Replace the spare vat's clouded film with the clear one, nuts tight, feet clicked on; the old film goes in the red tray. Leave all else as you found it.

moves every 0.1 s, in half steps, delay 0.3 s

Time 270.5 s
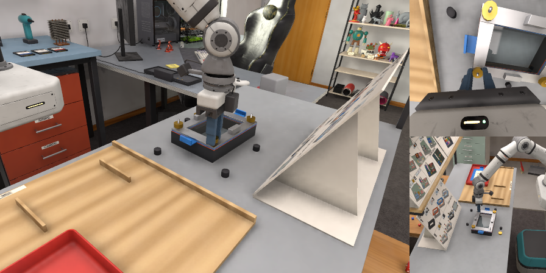C528 R508580392500600500558500581022e436463399

R500504500500616500500
R500504500500616500500
R500504500500616500500
R500504500500616500500
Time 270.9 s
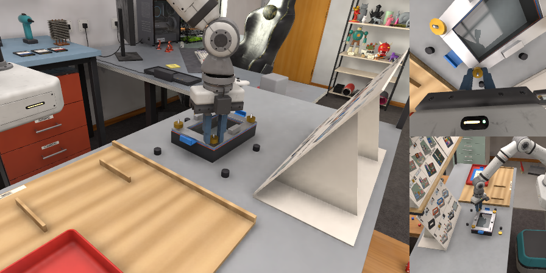C528 R508580392500600500599500511022e435463399

R500504500500616500500
R500504500500616500500
R500502500500616500500
R500504500500616500500
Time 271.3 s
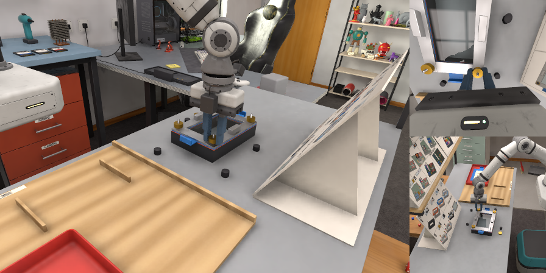C528 R508580392500600500574500433022e435463399

R500504500500616500500
R500504500500616500500
R500502500500616500500
R500502500500616500500
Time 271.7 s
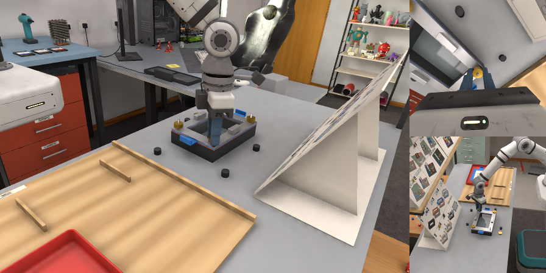C528 R508580392500600500500500400022e435463400

R500504500500616500500
R500502500500616500500
R500502500500616500500
R500502500500616500500
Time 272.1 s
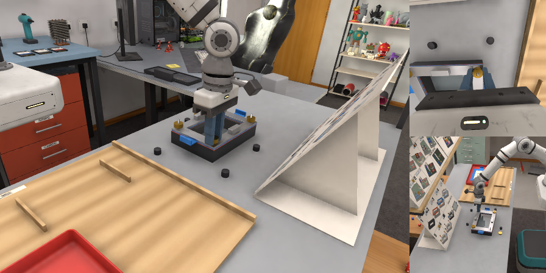C528 R508580392500600500426500433022e436463400

R500504500500616500500
R500504500500616500500
R500504500500616500500
R500504500500616500500
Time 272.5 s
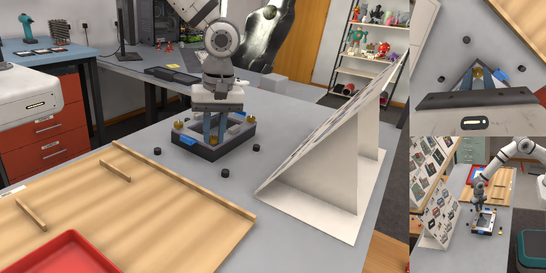C528 R508580392500600500401500511022e436463400

R500504500500616500500
R500504500500616500500
R500504500500608500500
R500504500500568500500
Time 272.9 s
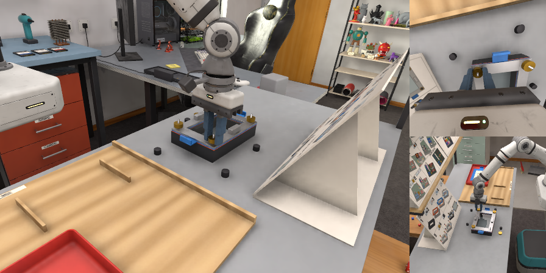C528 R508580392500600500442500581022e436463399

R500504500500526500500
R500502500500506500500
hold
hold
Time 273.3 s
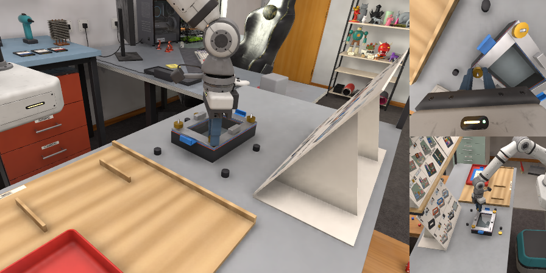C528 R508580392500600500489500599022e436463399

R500504500500500500510
hold
hold
hold
R498498501500492500500
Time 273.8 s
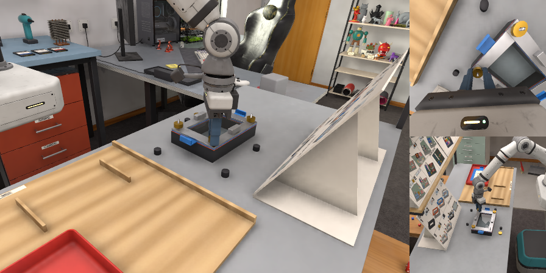C528 R508580392500600500490500599031e436464399

R498498501500452500500
R500498500500410500500
R500500500500388500500
R500500500500384500500
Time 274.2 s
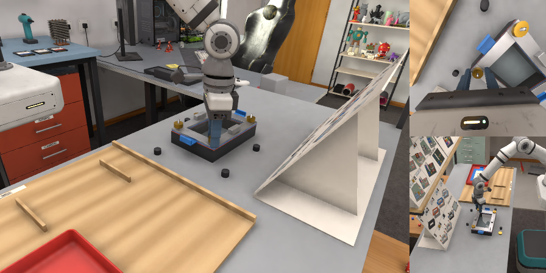C528 R508580392500600500484500599032e436464399

R500500500500384500500
R500498500502382499500
R500498500502382499500
R497500499500384500500
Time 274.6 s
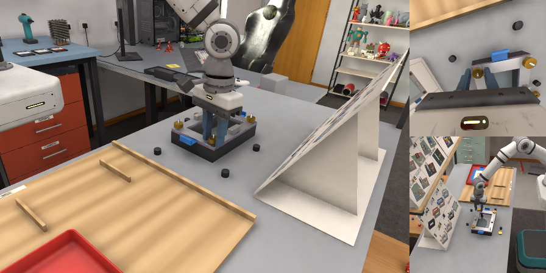C528 R508580392500600500417500556032e436464400

R498500501500384500500
R500500500500382500500
R500498500500382500500
R500500500500384500500
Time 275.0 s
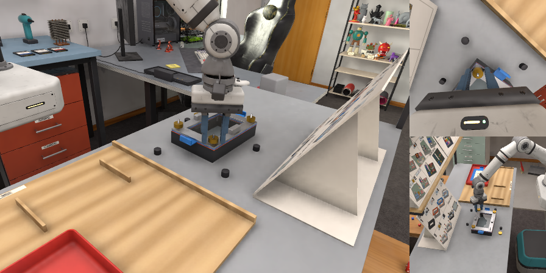C528 R508580392500600500403500475032e436464399

R500500500500384500500
R500500500500384500500
R500498500500384500500
R500498500500382500500
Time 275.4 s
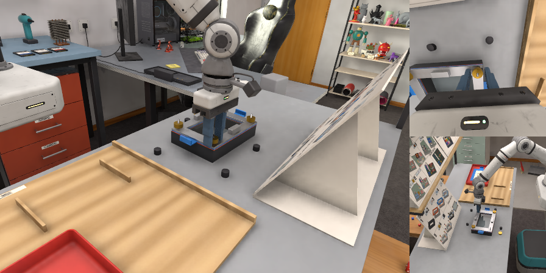C528 R508580392500600500456500410032e436464399

R500500500500382500500
R500500500500384500500
R500500500500384500500
R500498500500382500500
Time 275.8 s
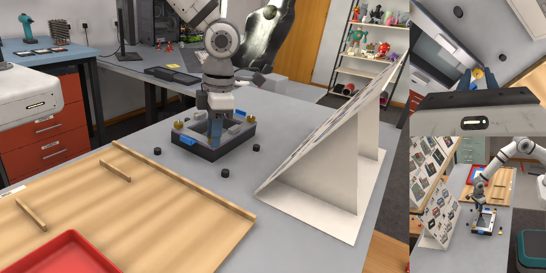C528 R508580392500600500539500408032e436464399

R498500501500382500500
R498500501499392498481
R500500500499432498500
R500498500500474500500
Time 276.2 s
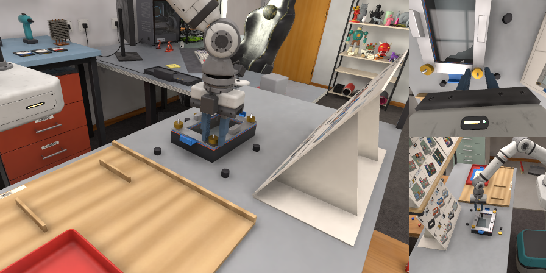C528 R508580392500600500595500470032e436464400

hold
hold
hold
R500500500500508500500
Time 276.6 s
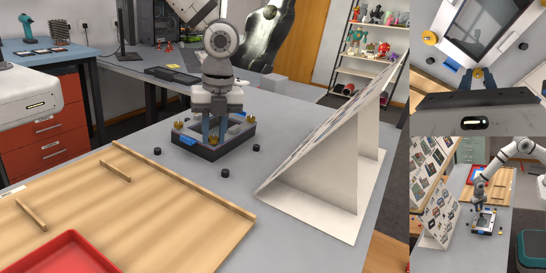C528 R508580392500600500599500511023e436463400

R500500500500548500500
R500500500500590500500
R500500500500612500500
R500500500500616500500
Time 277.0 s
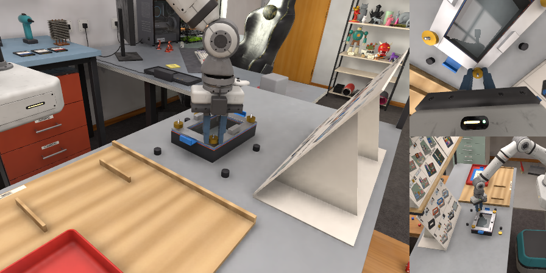C528 R508580392500600500600500505022e436463400

R500500500500618500500
R500500500500618500500
R500500500500616500500
R500500500500616500500
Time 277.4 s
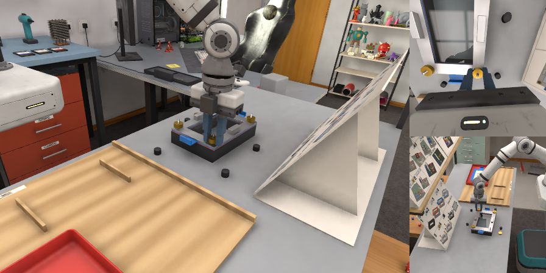C528 R508580392500600500572500431022e436463400

R500500500500618500500
R500500500500618500500
R500500500500616500500
R500500500500616500500
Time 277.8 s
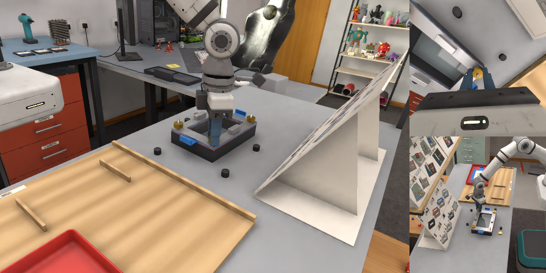C528 R508580392500600500484500401022e436464400

R500500500500616500500
R500500500500618500500
R500500500500618500500
R500500500500618500500
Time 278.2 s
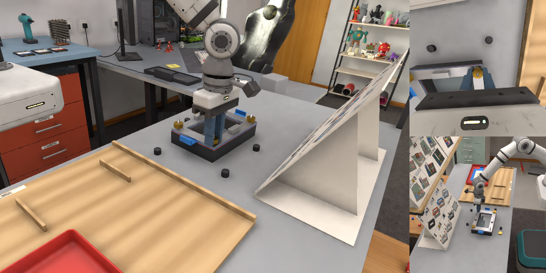C528 R508580392500600500421500438022e436464399

R500500500500616500500
R500500500500616500500
R500500500500616500500
R500500500500618500500
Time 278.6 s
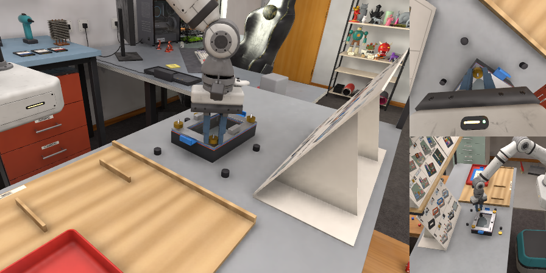C528 R508580392500600500402500519022e436464399

R500500500500618500500
R500500500500610500500
R500500500500570500500
hold
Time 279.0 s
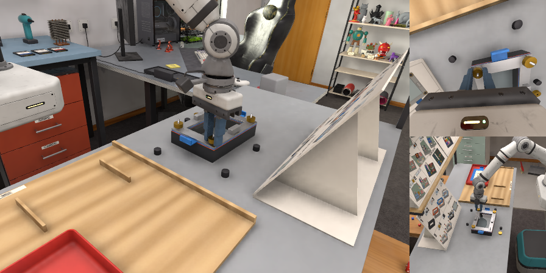C528 R508580392500600500460500592022e436463399

hold
hold
R500500500500500500510
hold
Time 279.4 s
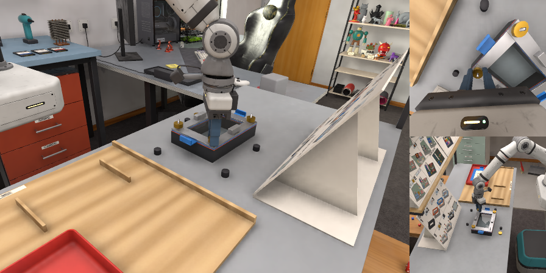C528 R508580392500600500490500599022e436463399

hold
hold
hold
hold
R500500500500474500500
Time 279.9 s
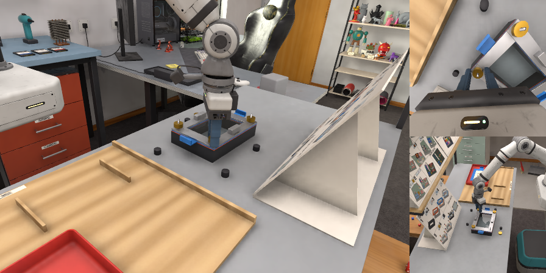C528 R508580392500600500490500599032e436463399

R500500500500430500500
R500500500500396500500
R498500501500384500500
R498500501500382500500
R500498500500384500500
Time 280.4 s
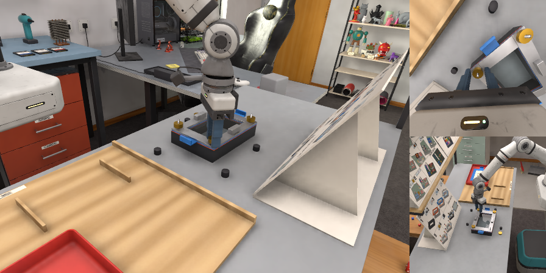C528 R508580392500600500458500591032e436464399

R500498500500384500500
R500500500500382500500
R500500500500382500500
R500500500500384500500
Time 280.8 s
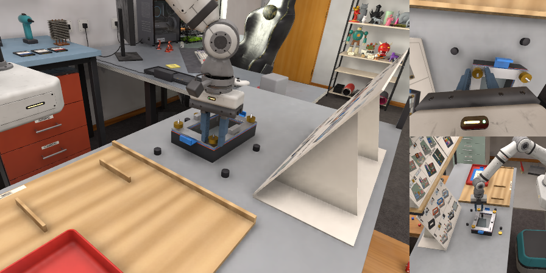C528 R508580392500600500404500528032e436464399

R500500500500384500500
R500498500500384500500
R500498500500384500500
R500500500500382500500
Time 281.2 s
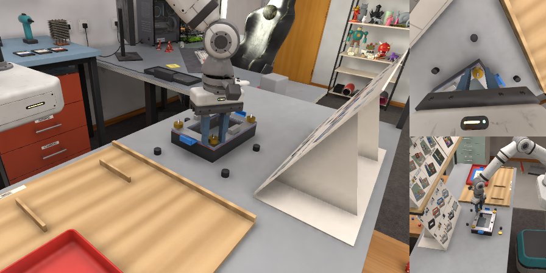C528 R508580392500600500416500445032e436464399

R498500501500382500500
R500500500500384500500
R500498500500384500500
R500500500500382500500
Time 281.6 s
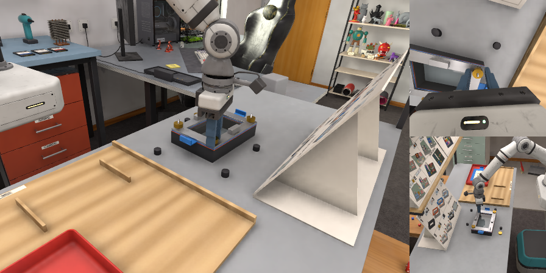C528 R508580392500600500498500400032e436464399

R500500500500382500500
R500500500500384500500
R498498501499384498500
R498498501499384498500
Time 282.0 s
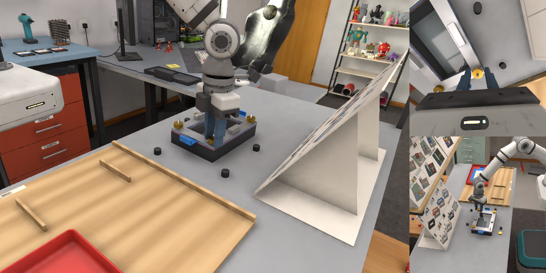C528 R508580392500600500566500425032e436464399

R500498500500408500481
R502500499500454500500
hold
hold
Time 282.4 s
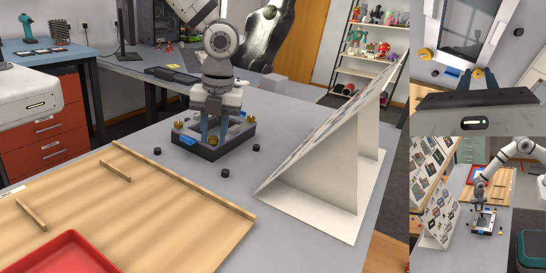C528 R508580392500600500600500505032e436463399

hold
hold
R500498500500526500500
R500498500500570500500
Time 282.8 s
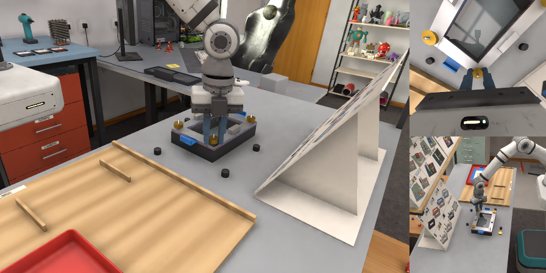C528 R508580392500600500599500510022e436464399

R500498500500604500500
R500498500500616500500
R500498500500616500500
R500498500500616500500
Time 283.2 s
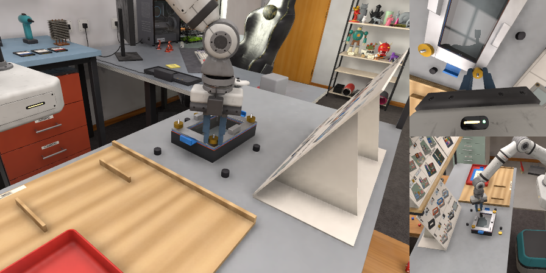C528 R508580392500600500590500457022e436463399

R498498501500618500500
R498500501500618500500
R498500501501616502500
R498500501501616502500
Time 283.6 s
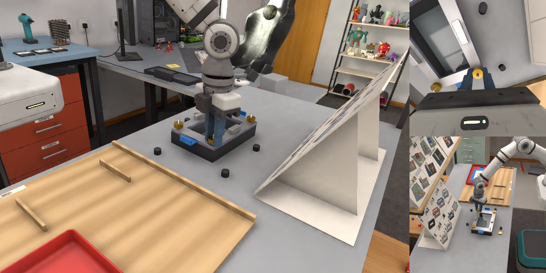C528 R508580392500600500537500407022e436463400

R498500501500618500500
R498500501500618500500
R498500501500616500500
R498500501500616500500
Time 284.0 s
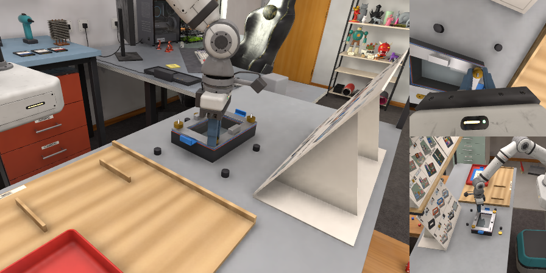C528 R508580392500600500454500411022e436464400

R498500501500618500500
R498500501500618500500
R498500501500616500500
R498500501500616500500
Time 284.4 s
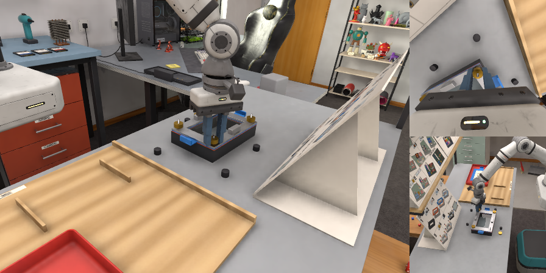C528 R508580392500600500403500477022e436464400

R498500501500618500500
R500500500500618500500
R500500500500616500500
R500500500500616500500
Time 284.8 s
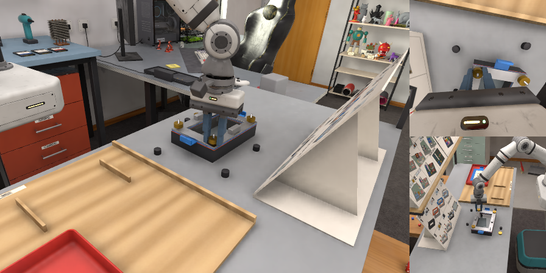C528 R508580392500600500419500558022e436464399

R500500500500592500500
R500500500500546500500
hold
R500500500500502500500
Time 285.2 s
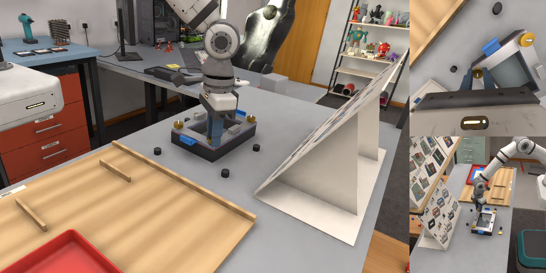C528 R508580392500600500484500599022e436464399

hold
hold
R500500500500500500510
hold
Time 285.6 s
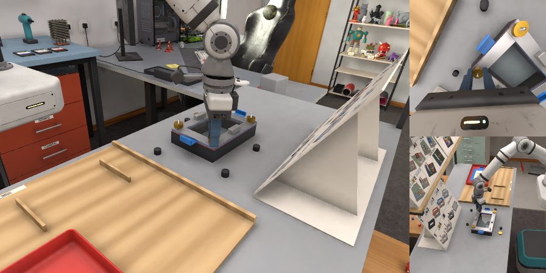C528 R508580392500600500490500599022e436464399

hold
hold
R498500501500474500500
R498500501500430500500
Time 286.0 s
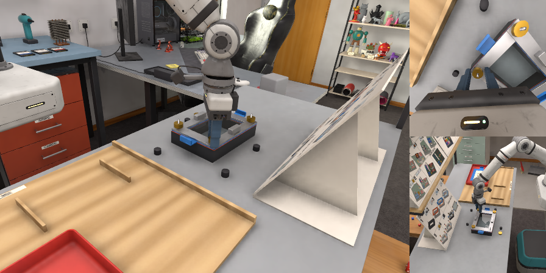C528 R508581392500600500490500599032e436464399

R500498500500396500500
R500498500500386500500
R500500500502384499500
R500500500502384499500
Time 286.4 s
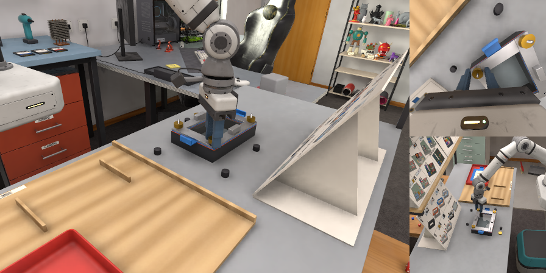C528 R508581392500600500449500586032e436464399

R500498500500384500500
R500498500500386500500
R500500500500386500500
R499500498500384500500
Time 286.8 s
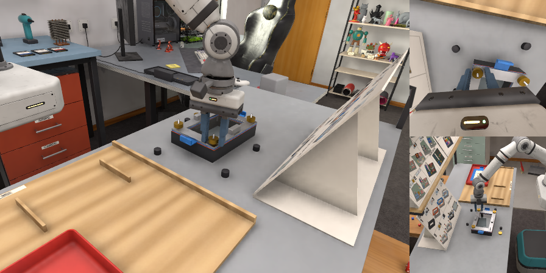C528 R508581392500600500402500518032e436464399

R498500501500384500500
R498500501500384500500
R500500500500384500500
R500498500500386500500
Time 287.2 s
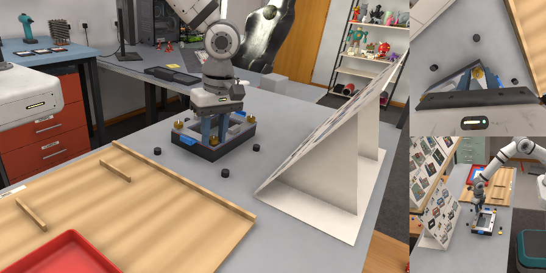C528 R508580392500600500421500439032e436464399

R500498500500386500500
R500500500500384500500
R500500500500384500500
R500500500500384500500
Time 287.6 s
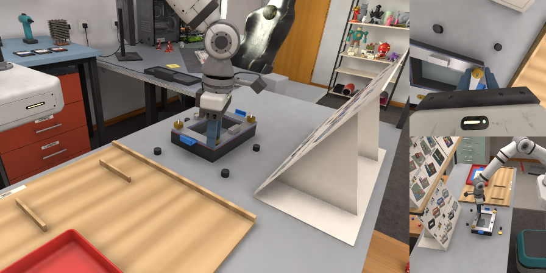C528 R508580392500600500504500400032e436464399

R500498500500384500500
R500498500500386500500
R500500500500386500500
R498500501500384500500
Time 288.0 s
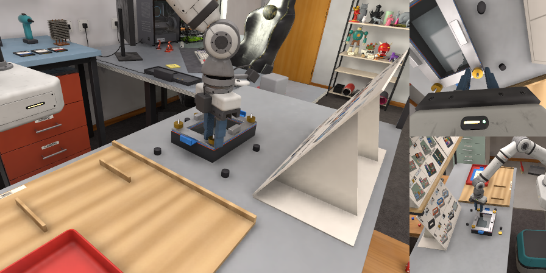C528 R508580392500600500571500429032e436464399

R498500501500384500500
R500498500499384498500
R500498500502384499500
R500500500500386500500
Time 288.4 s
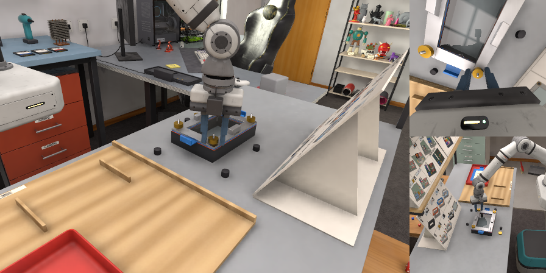C528 R508580392500600500600500506032e436464400

R500500500500410500481
R500500500500454500500
hold
hold
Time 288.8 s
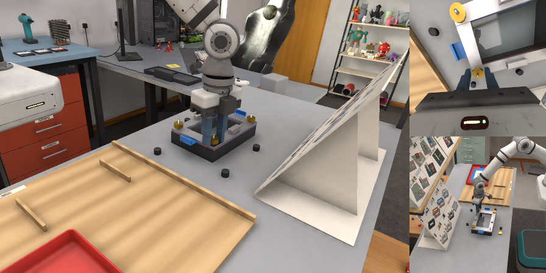C528 R508580392500600500567500574030e436464399

hold
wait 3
R500500500500548500500
R500500500500594500500
R500500500500614500500
